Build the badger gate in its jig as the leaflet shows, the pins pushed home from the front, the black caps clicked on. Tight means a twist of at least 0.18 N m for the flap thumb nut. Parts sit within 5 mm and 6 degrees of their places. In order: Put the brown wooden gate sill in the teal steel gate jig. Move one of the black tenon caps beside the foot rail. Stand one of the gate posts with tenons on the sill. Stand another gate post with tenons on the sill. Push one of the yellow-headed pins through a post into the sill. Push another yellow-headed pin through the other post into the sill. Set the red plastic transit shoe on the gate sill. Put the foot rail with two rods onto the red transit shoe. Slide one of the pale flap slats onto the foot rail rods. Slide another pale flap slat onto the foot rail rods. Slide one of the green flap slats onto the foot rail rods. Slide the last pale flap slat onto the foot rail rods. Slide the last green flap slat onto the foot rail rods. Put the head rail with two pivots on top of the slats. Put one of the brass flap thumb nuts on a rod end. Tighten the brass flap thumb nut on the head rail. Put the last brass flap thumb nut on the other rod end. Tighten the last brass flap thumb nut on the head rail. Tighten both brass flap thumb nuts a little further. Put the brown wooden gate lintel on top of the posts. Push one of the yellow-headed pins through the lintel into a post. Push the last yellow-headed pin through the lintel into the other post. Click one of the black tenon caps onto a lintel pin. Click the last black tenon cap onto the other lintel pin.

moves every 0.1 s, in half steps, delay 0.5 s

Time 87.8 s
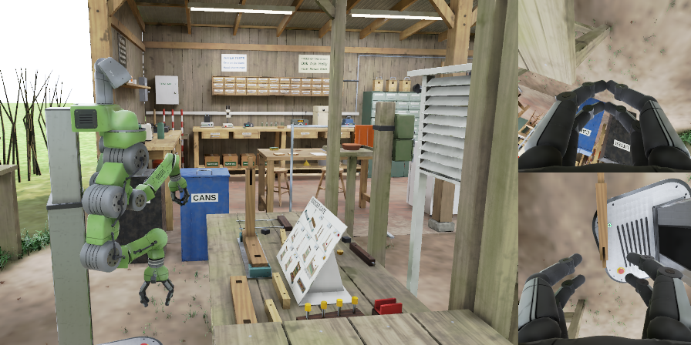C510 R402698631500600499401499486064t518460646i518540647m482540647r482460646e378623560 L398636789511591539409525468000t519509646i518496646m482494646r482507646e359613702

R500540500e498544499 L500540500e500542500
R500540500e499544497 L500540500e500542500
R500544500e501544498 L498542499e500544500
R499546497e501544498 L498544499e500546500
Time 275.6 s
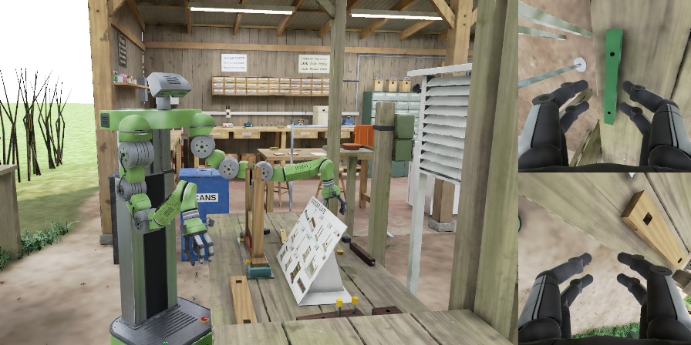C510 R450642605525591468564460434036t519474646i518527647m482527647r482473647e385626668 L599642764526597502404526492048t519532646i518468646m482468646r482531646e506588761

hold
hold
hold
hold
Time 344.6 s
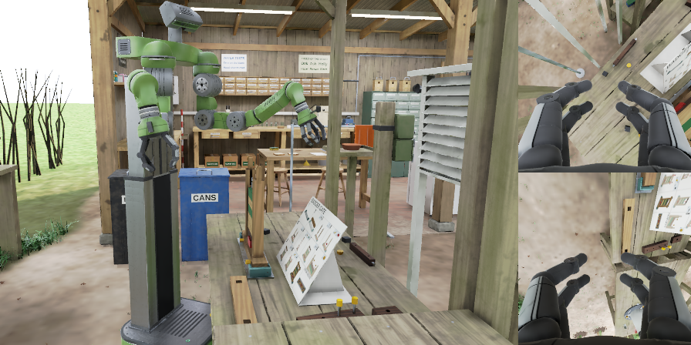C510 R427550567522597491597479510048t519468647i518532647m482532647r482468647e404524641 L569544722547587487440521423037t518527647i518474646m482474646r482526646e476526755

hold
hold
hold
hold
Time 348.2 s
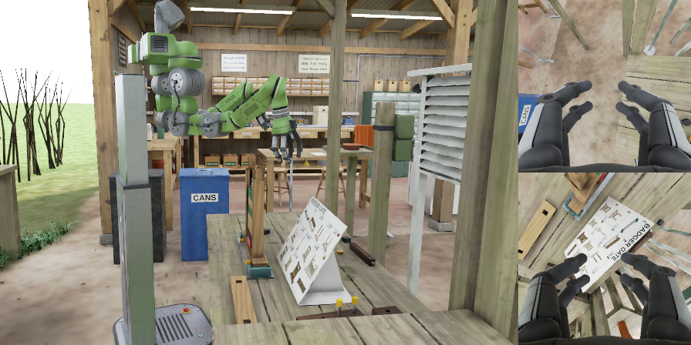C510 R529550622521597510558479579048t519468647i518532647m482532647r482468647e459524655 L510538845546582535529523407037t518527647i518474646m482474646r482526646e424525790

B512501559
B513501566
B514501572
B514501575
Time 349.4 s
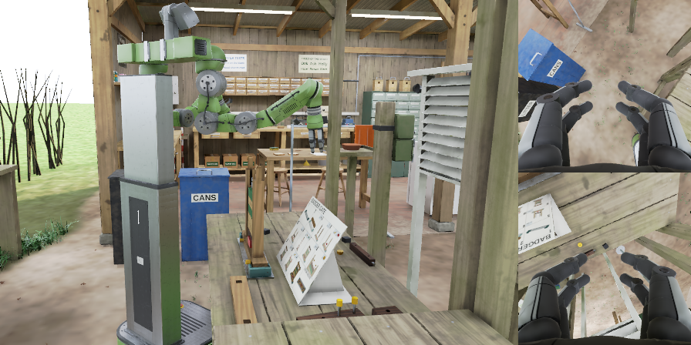C510 R565550706514597519515479597048t519468647i518532647m482532647r482468647e488524703 L446538896524582552568523431037t518527647i518474646m482474646r482526646e395525807

B510501550
B508501542
B506500533
B505500524
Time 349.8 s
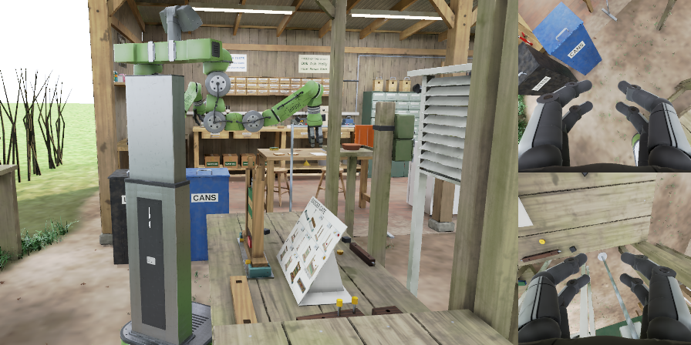C510 R567550750509597522493479597048t519468647i518532647m482532647r482468647e493524729 L408538908512582556582523448037t518527647i518474646m482474646r482526646e379525809

B503500513
hold
hold
hold
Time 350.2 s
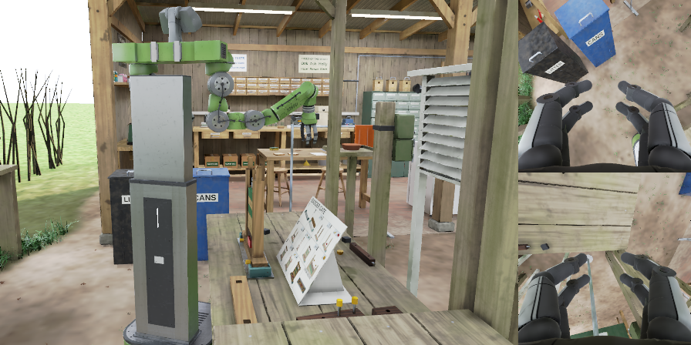C510 R563550781506597523477479595048t519468647i518532647m482532647r482468647e493524748 L381538911503582557589523462037t518527647i518474646m482474646r482526646e367525809

hold
hold
hold
L497500499
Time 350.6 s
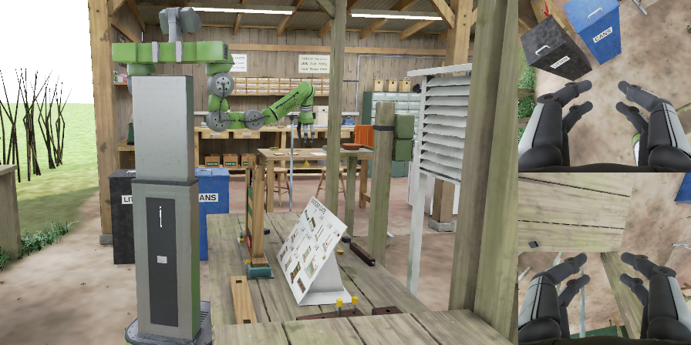C510 R561550790505597523473479594048t519468647i518532647m482532647r482468647e492524754 L372538911500582557591523466037t518527647i518474646m482474646r482526646e364525808

R497504497 L497504497
R499510496e500514500 L497510497e501512502
R499518496e501520502 L497518497e501520502
R497524499e501526502 L497524499e501526502
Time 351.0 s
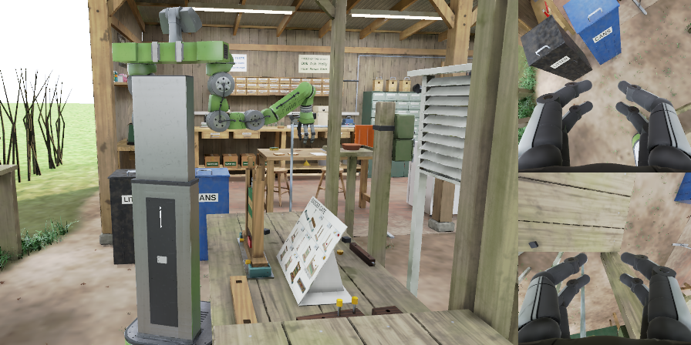C510 R561550789505597523473479594048t519468647i518532647m482532647r482468647e492524754 L373538911500582557591523466037t518527647i518474646m482474646r482526646e364525809

R497528499e501532502 L497530499e501530502
R497534499e501536502 L497536499e501536502
R497540499e500542500 L497542499e500540500
R497548499e500548500 L499546496e500544500
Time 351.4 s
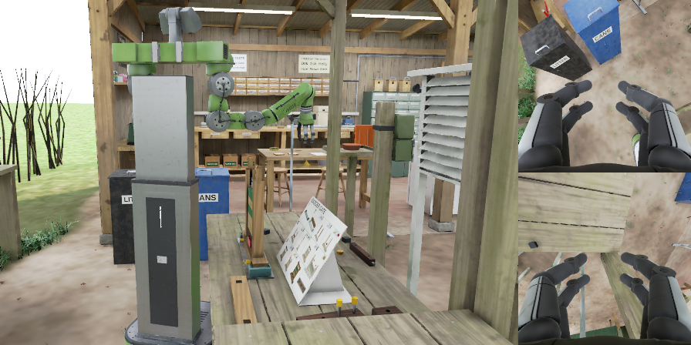C510 R561552789505597523473479594048t519468647i518532647m482532647r482468647e492526754 L373539911500582557591523466037t518527647i518474646m482474646r482526646e364527808

R497548497e500548500 L499548496e500546500
R497542497e500544500 L497544499e501544502
R499540498e501542502 L497542499e501542502
R497538499e501542502 L497540497e501542502
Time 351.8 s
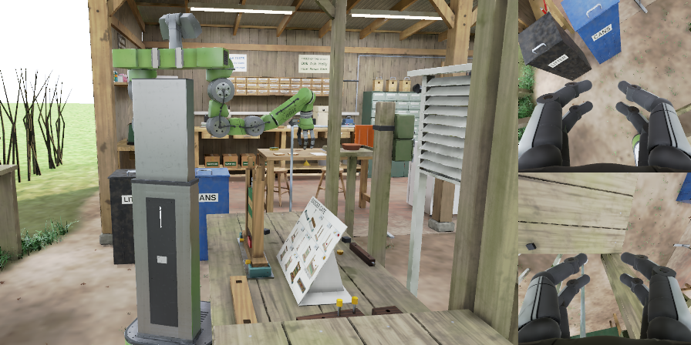C510 R561559789505597523473479594048t519468647i518532647m482532647r482468647e492532754 L373546911500582557591523466037t518527647i518474646m482474646r482526646e364533809

R497542499e501544502 L497542497e501544502
R497542499e501544502 L497542499e501544502
R497542497e501544502 L497542499e501542502
R499540496e501544502 L497542499e501542502
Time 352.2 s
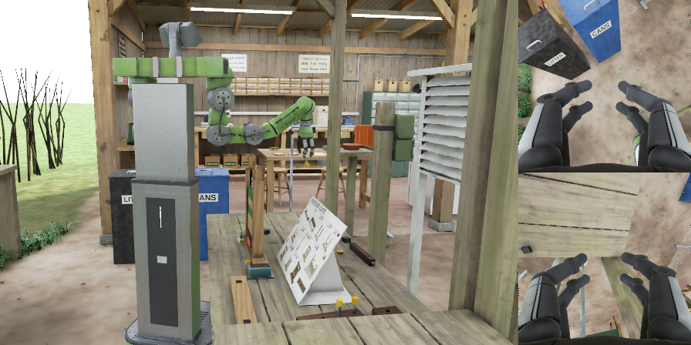C510 R561569789505597523473479594048t519468647i518532647m482532647r482468647e492543754 L373557911500582557591523466037t518527647i518474646m482474646r482526646e364543808

R499542498e501544502 L497542497e501544502
R497540499e501542502 L499540496e501542502
R497540499e501542502 L499540498e501540502
R497538499e501540502 L497540499e501540502
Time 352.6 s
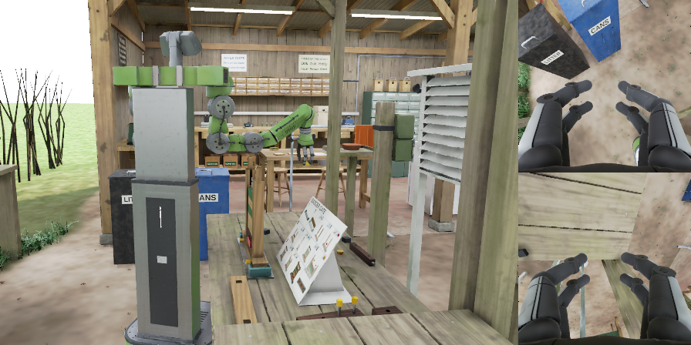C510 R561579789505597523473479594048t519468647i518532647m482532647r482468647e492552754 L373566911500582557591523466037t518527647i518474646m482474646r482526646e364553808

R497538499e501540502 L497538499e501540502
R497538499e501540502 L497538499e501540502
R497536499e501540502 L497538499e501540502
R499540498e500542500 L497540499e500540500
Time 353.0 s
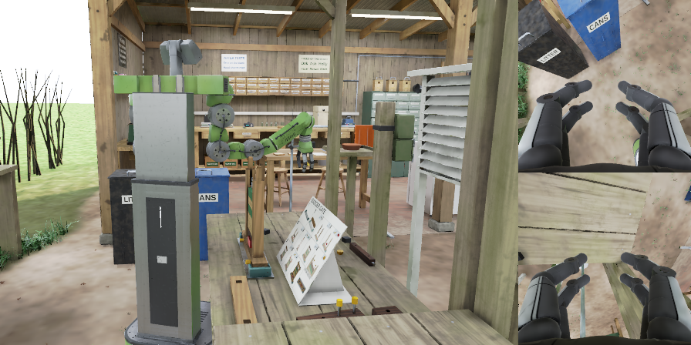C510 R561588789505597523473479594048t519468647i518532647m482532647r482468647e492562754 L373576911500582557591523466037t518527647i518474646m482474646r482526646e364563808

R499540496e500542500 L497540497e500540500
R497538497e500540500 L499540496e500540500
R497536499e501538502 L499538498e501538502
R497536499e501538502 L497536499e501538502
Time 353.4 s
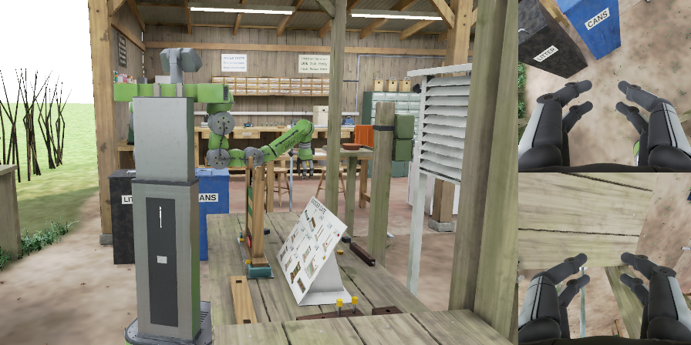C510 R561597789505597523473479594048t519468647i518532647m482532647r482468647e492571754 L373585911500582557591523466037t518527647i518474646m482474646r482526646e364571808

R497536499e501538502 L497536499e501538502
R499536498e501538502 L497536499e501538502
R499534498e501538502 L499536498e501538502
R497536499e501540502 L499538498e500538500
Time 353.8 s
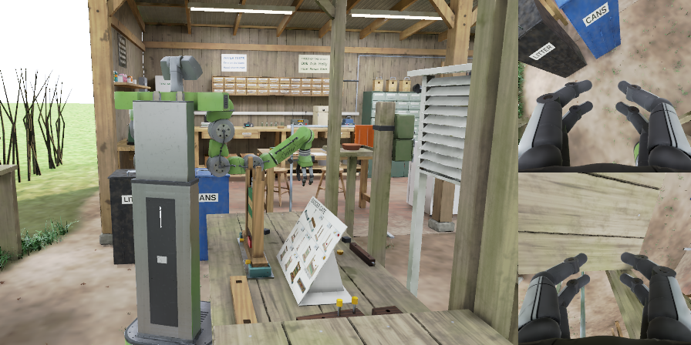C510 R561606789505597523473479594048t519468647i518532647m482532647r482468647e492580754 L373594911500582557591523466037t518527647i518474646m482474646r482526646e364580808

R497536499e500538500 L497538499e500538500
R497534499e500536500 L497534499e501536502
R499534498e500536500 L497534499e501536502
R499534498e500536500 L499536496e500536500
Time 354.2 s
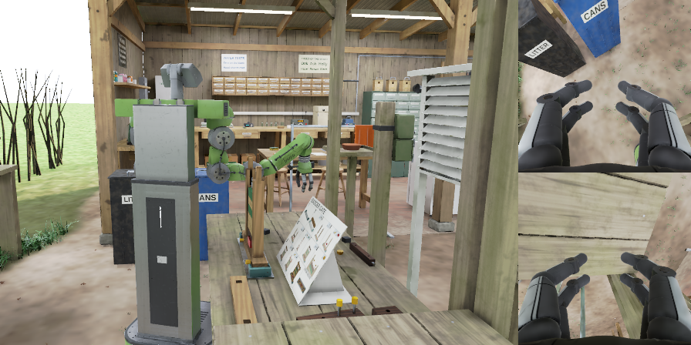C510 R561615789505597523473479594048t519468647i518532647m482532647r482468647e492588754 L373602911500582557591523466037t518527647i518474646m482474646r482526646e364589808

R497532499e500534500 L499532496e500534500
R497532499e500534500 L497532499e501534502
R497532499e501536502 L497532499e501534502
R499534498e501536502 L497536499e501536502
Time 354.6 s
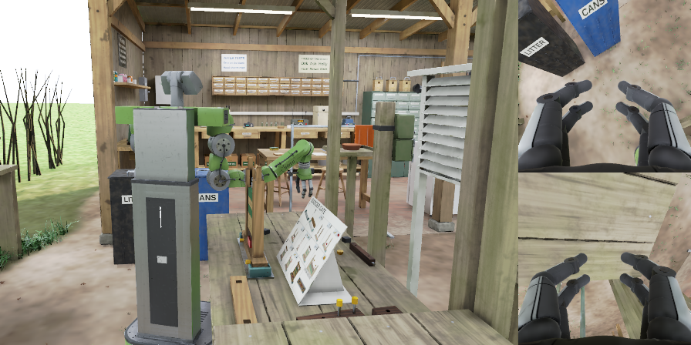C510 R561623789505597523473479594048t519468647i518532647m482532647r482468647e492596754 L373610911500582557591523466037t518527647i518474646m482474646r482526646e364597808

R499534498e500536500 L497536499e501536502
R497534499e500536500 L497534499e501536502
R497534499e500536500 L499534498e501534502
R497532499e501534502 L499532498e501534502
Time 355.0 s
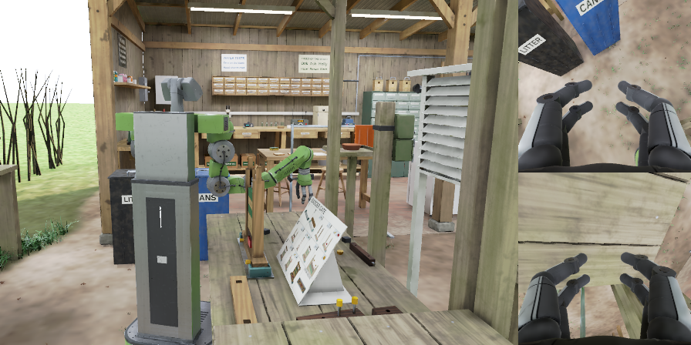C510 R561630789505597523473479594048t519468647i518532647m482532647r482468647e492604754 L373618911500582557591523466037t518527647i518474646m482474646r482526646e364605808

R499530498e501532502 L499530498e501532502
R499526498e503530501 L497526499e501528502
R499518498e503524501 L497522499e500526504
R497512499e503518501 L497514499e500520504
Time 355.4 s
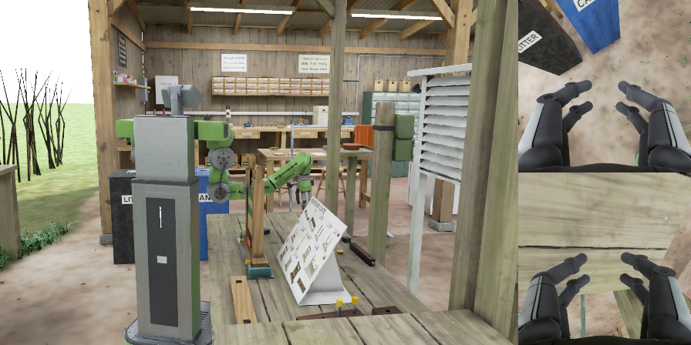C510 R561638789505597523473479594048t519468647i518532647m482532647r482468647e492612754 L373626911500582557591523466037t518527647i518474646m482474646r482526646e364613808

R497506499e501510502 L497506499e499510503
Re500502500
Re501500502 L499500498e501500502
Re501502502 Le501502502
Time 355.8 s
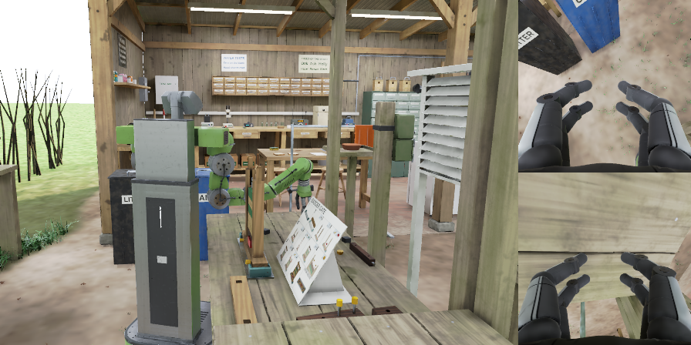C510 R561645789505597523473479594048t519468647i518532647m482532647r482468647e492619754 L373633911500582557591523466037t518527647i518474646m482474646r482526646e364620808

hold
hold
E492500
E468500
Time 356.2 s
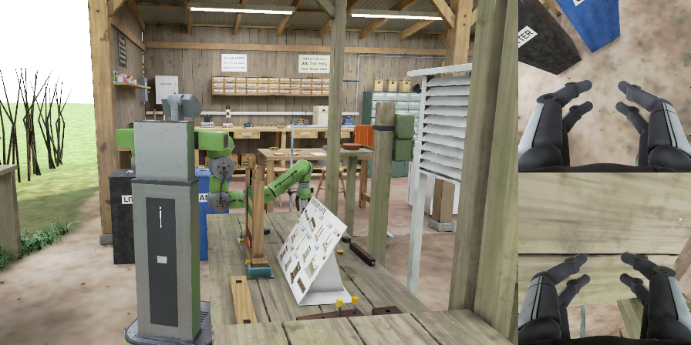C510 R561647789505597523473479594048t519468647i518532647m482532647r482468647e493621754 L373634911500582557591524466037t518527647i518474646m482474646r482526646e364622809

E435500
E406500
E391500
E396500
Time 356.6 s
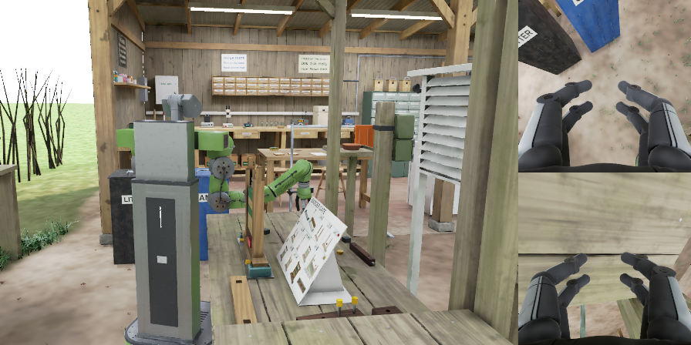C510 R561647789505597523473479594048t519468647i518532647m482532647r482468647e493621754 L373635911500582557591523466037t518527647i518474646m482474646r482526646e364622809

E419500
hold
hold
hold
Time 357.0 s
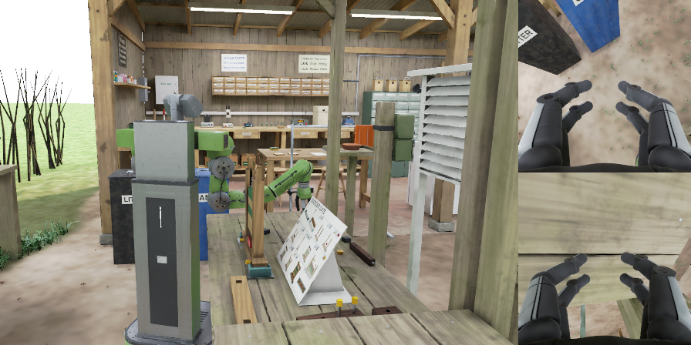C510 R561647789505597523473479594048t519468647i518532647m482532647r482468647e493621754 L373635911500582557591523466037t518527647i518474646m482474646r482526646e364622809

hold
hold
hold
hold
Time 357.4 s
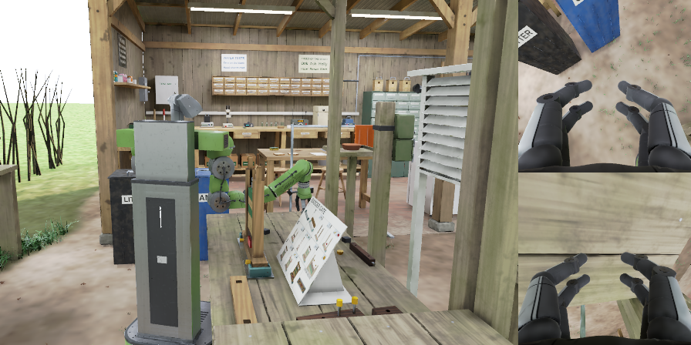C510 R561647789505597523473479594048t519468647i518532647m482532647r482468647e493621754 L373635911500582557591523466037t518527647i518474646m482474646r482526646e364622809

R508498477498492499500
R521496454494482498500
R532494435491472496500
R538494422491468496500
R540494416489466495500
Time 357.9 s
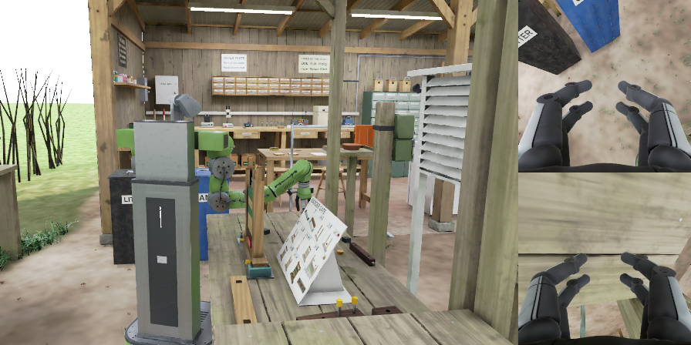C510 R561647789505597523473479594048t519468647i518532647m482532647r482468647e493621754 L373635911500582557591523466037t518527647i518474646m482474646r482526646e364622809

R540494416489466495500
R538494417488466497500
R540494416486466496500
R538494417489466495500
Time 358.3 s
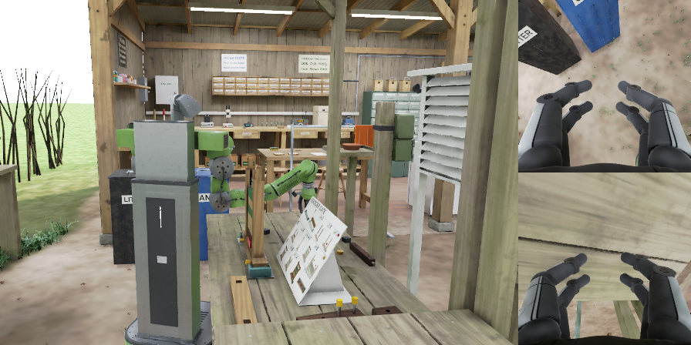C510 R566647778503598519458484589048t519468647i518532647m482532647r482468647e495617752 L373635911500582557591523466037t518527647i518474646m482474646r482526646e364623809

R538496417489466495500
R538494417487466494500
R538494417487464494500
R538494417489466495500e534490475
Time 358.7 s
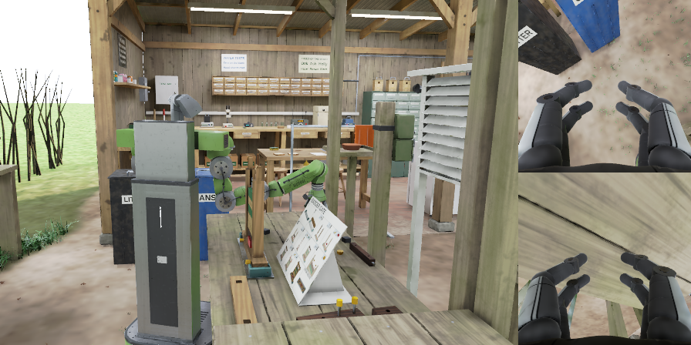C510 R575646759501599512436491576048t519468647i518532647m482532647r482468647e501610747 L373635911500582557591523466037t518527647i518474646m482474646r482526646e364623809

R540494419489466495500e537500474 Le501500503
R541494417487466494500e531496472
R540494416487466494500e529490471
R538494417489466495500
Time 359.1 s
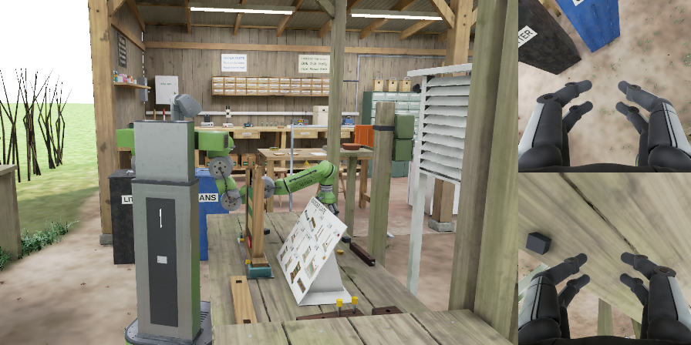C510 R584645741502600504418499557048t519468647i518532647m482532647r482468647e508604741 L373635911500582557591523466037t518527647i518474646m482474646r482526646e364623809

R538494417489466495500
R538494417487466494500
R538496417487466494500
R540496419490466493500
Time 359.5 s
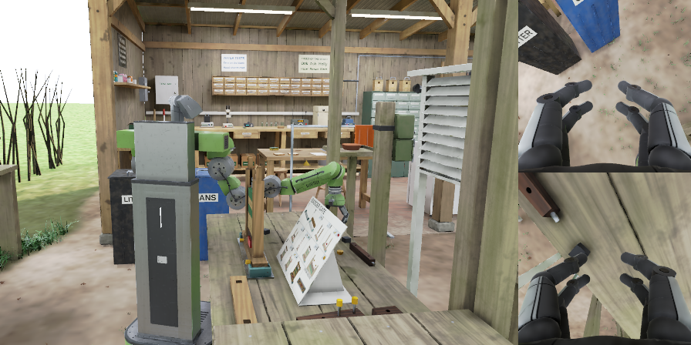C510 R593644722504600496406505534048t519468647i518532647m482532647r482468647e515602735 L373635911500582557591523466037t518527647i518474646m482474646r482526646e364623809

R539494420490466493500
R532494430490470493500
R526496447492478494500
R514498471495488497500
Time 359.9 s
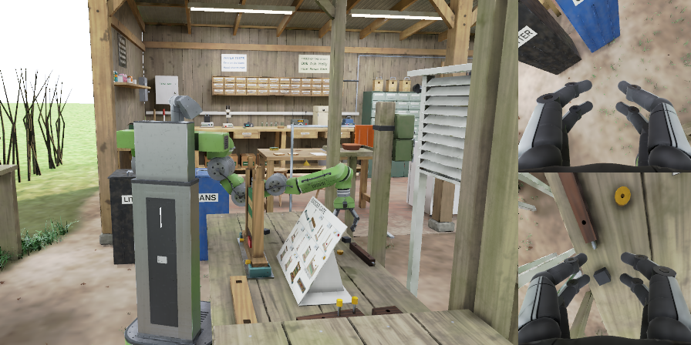C510 R601644704508599489401509507048t519468647i518532647m482532647r482468647e521598728 L373635911500582557591523466037t518527647i518474646m482474646r482526646e364623809

hold
R498498499
hold
R498500499
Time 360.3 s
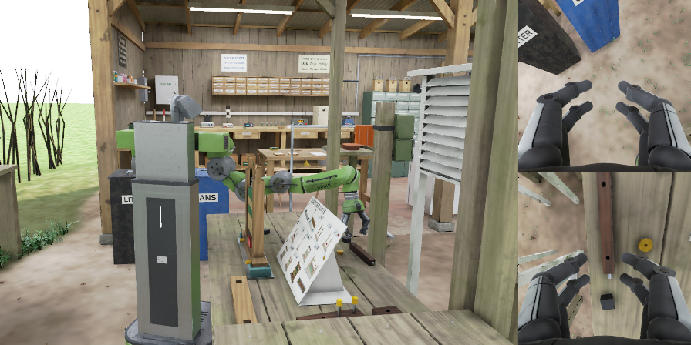C510 R609643687514598485402511483048t519468647i518532647m482532647r482468647e527593720 L373635911500582557591523466037t518527647i518474646m482474646r482526646e364623809

R496508492
R494520487498502499500
R494534484499504497500
R494546484
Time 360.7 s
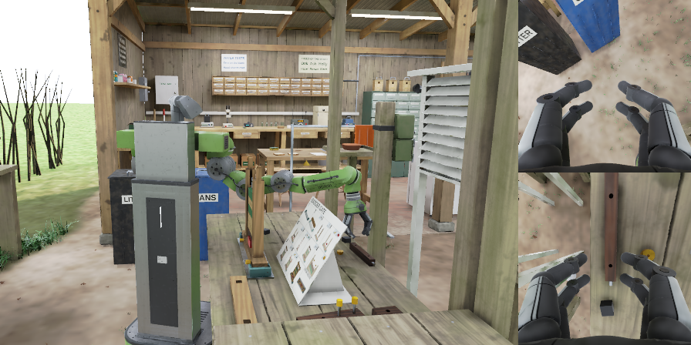C510 R610643685515598484403512479048t519468647i518532647m482532647r482468647e528592719 L373635911500582557591523466037t518527647i518474646m482474646r482526646e364623809

R495550489
R497548498
R500536500
R498520499
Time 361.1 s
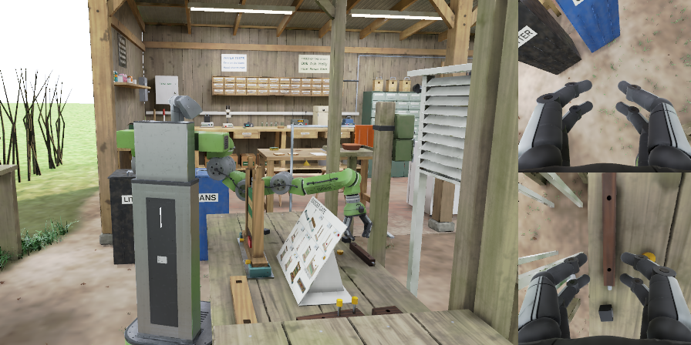C510 R610646683516597483403512480048t519468647i518532647m482532647r482468647e527594718 L373635911500582557591523466037t518527647i518474646m482474646r482526646e364623809

R497508501
hold
R498500499
Rm500501500
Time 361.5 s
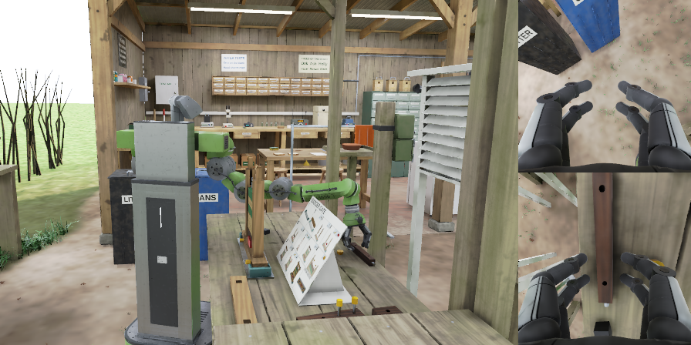C510 R609657682516597484403513481048t519468647i518532647m482532647r482468647e526600717 L373635911500582557591523466037t518527647i518474646m482474646r482526646e364623809

Rt500503500i500497500m500497500r500503500
Rt500505500i500494500m500495500r500505500
Rt500505500r500505500
Rt500505500i500494500m500495500r500505500
Rt500505500i500494500m500495500r500505500
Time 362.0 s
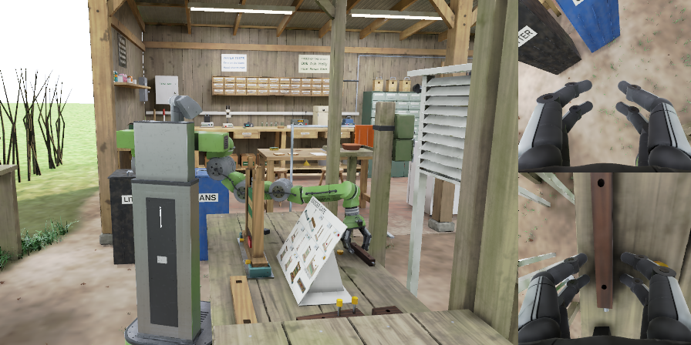C510 R609659682516597484403513481048t519468647i518532647m482532647r482468647e526602717 L373635911500582557591523466037t518527647i518474646m482474646r482526646e364623809

Rt500505500i500494500m500495500r500505500
Rt500505500i500494500m500495500r500505500
Rt500505500i500494500m500495500r500505500
Rt500505500i500494500m500495500r500505500
Rt500505500i500499500m500495500r500505500
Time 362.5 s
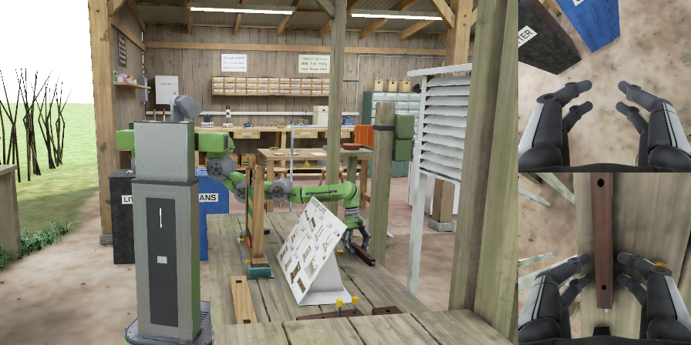C510 R609659682516597484403513481036t519473647i518526647m482527647r482473647e526602717 L373635911500582557591523466037t518527647i518474646m482474646r482526646e364623809

Rt500499500m500495500r500505500
Rt500506498i500489496m500491497r500509497
Rt500517492i500473487m500476489r500523489
Rt500527487i500462479m500464480r500536480
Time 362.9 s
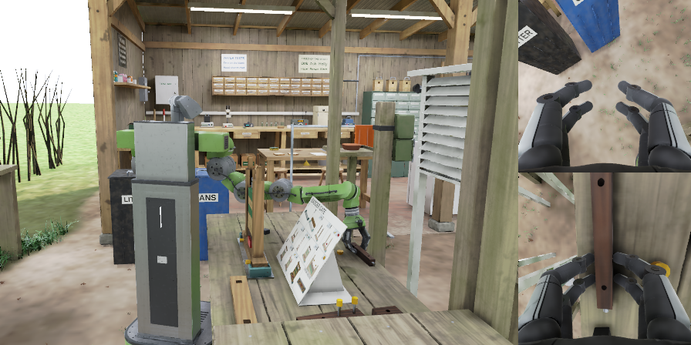C510 R609659682516597484403513481023t519480647i518519647m482521647r482479647e526602717 L373635911500582557591523466037t518527647i518474646m482474646r482526646e364623809

R498496499t500528485i500461476m500462477r500538477
R498488499t500527486m500463478r500537478
R497478501i500461477
R496462499r500536479
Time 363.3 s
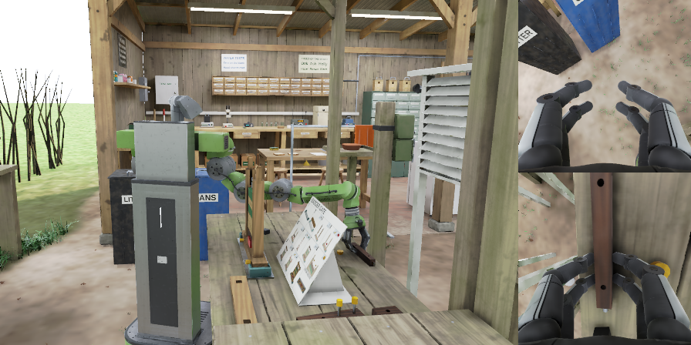C510 R609659682516597484403513481020t519481647i518517647m482518647r482482647e526602717 L373635911500582557591523466037t518527647i518474646m482474646r482526646e364623809

R489452502
R471458514
R451470527
R438478535
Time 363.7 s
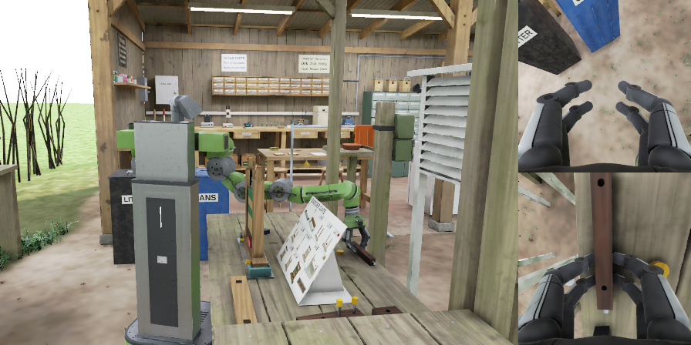C510 R609658682516597484403513481017t519483646i518516646m482517646r482484646e526602717 L373635911500582557591523466037t518527647i518474646m482474646r482526646e364623809

R431480538
R431484538
R432484536
R434484538501502503500
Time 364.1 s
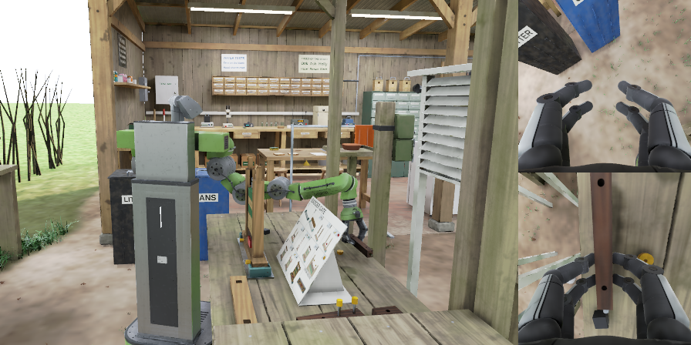C510 R605650684516597484403513481017t519483646i518516646m482517646r482484646e524600718 L373635911500582557591524466037t518527647i518474646m482474646r482526646e364623809

R438482535501504503500
R452484533503512502500
R467488528505520503500
R482490524508528503500
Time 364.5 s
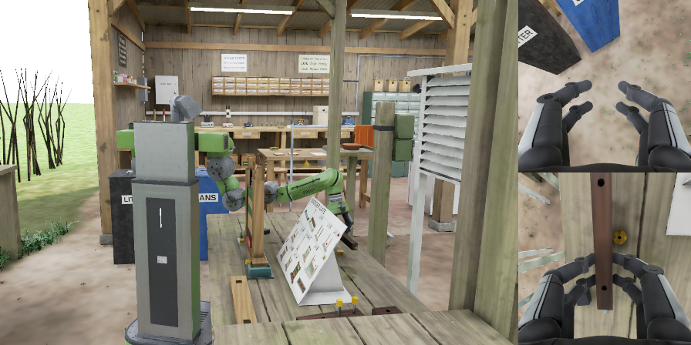C510 R591646693517597483403514481017t519483646i518516646m482517646r482484646e512607724 L373635911500582557591524466037t518527647i518474646m482474646r482526646e364623809

R492492519508534503500
R495490518508536503500
R497490519507536500500
R497488519507536500500
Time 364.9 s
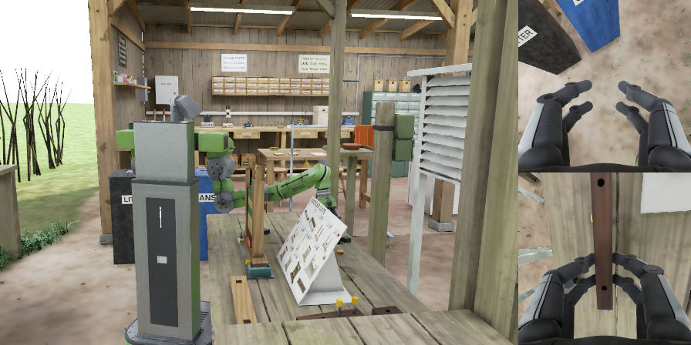C510 R580642701516597484402514488017t519483646i518516646m482517646r482484646e501609729 L373635911500582557591523466037t518527647i518474646m482474646r482526646e364623809

R495488518509534501500
R495488518509534501500
R495490518507534500500
R494492516504530501500
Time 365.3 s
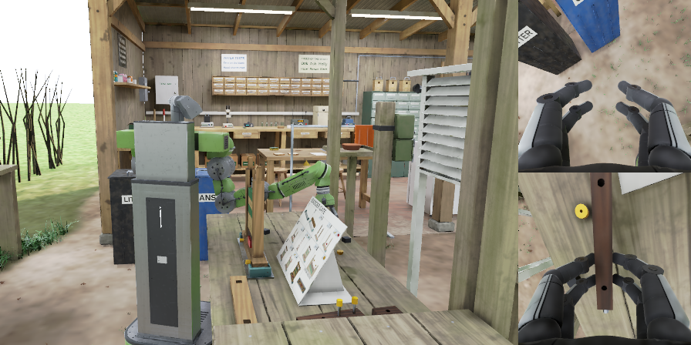C510 R578641706510598486402512513017t519483646i518516646m482517646r482484646e502608731 L373635911500582557591524466037t518527647i518474646m482474646r482526646e364623809

R495492511504524501500
R497494505
R497496501502504501500
R498498499
